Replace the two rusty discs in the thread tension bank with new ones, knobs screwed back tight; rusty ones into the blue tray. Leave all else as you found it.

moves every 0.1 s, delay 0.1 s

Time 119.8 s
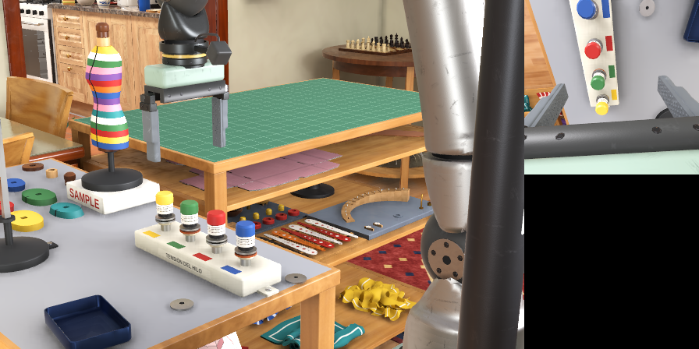C516 R469565508500600500429500430110e543483461

hold
B500497503
B500489510
B500478520
B500467530
B499458539
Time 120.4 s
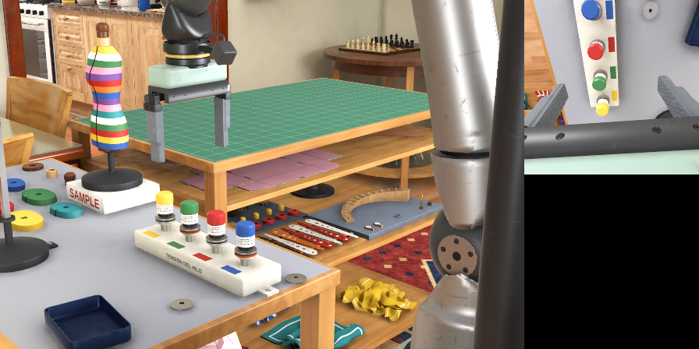C516 R471565509500600500432500427110e546483463

B497450547
B495444552
B492440556
B489437559
B487437559
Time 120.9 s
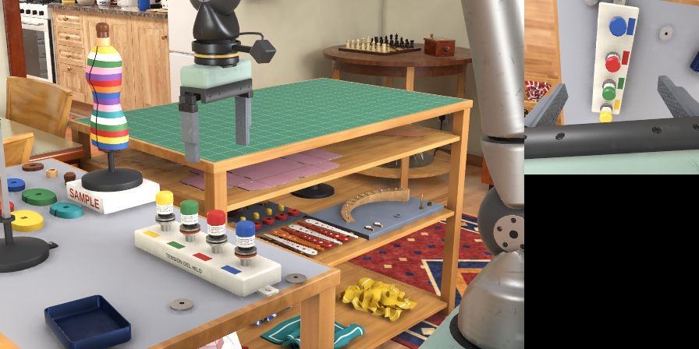C516 R482565509500600500448500415110e563483479

B484439558
B482443555
B481449551
B482457544
B484465536
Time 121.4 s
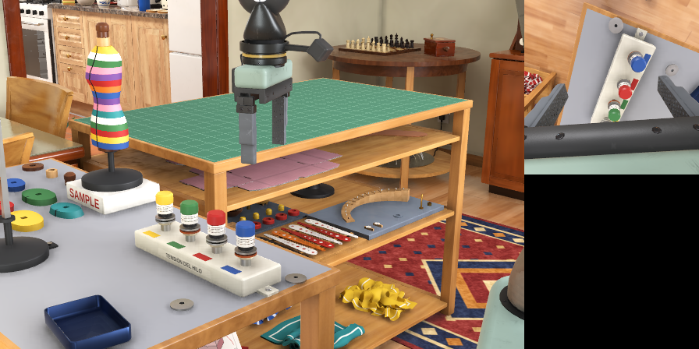C516 R499565509500600500467500406110e584483497

B487474528
B491483518
B496493508
hold
hold
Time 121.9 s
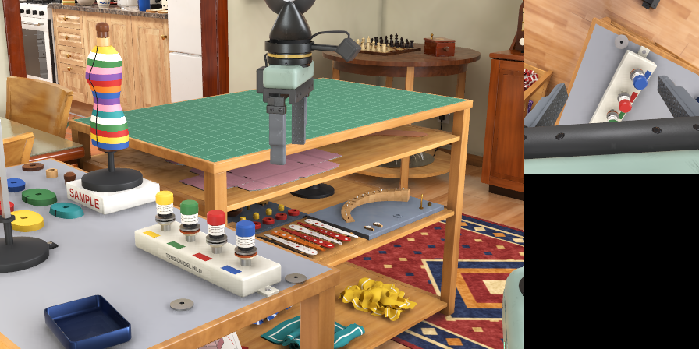C516 R506565508500600500474500403110e594483504

hold
hold
R499500498500507500497
R497500497500516500489
R494501495500527500500
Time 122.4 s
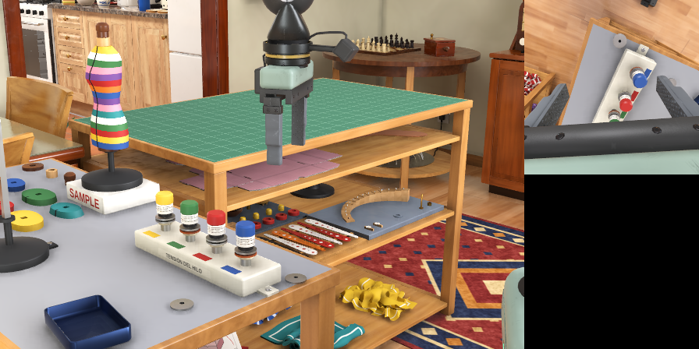C516 R506565507500600500466500406099e593483504

R493501492500537500491
R492501491500543500500
R492501491500546500490
R491500490500546500500
R492500490500546500491
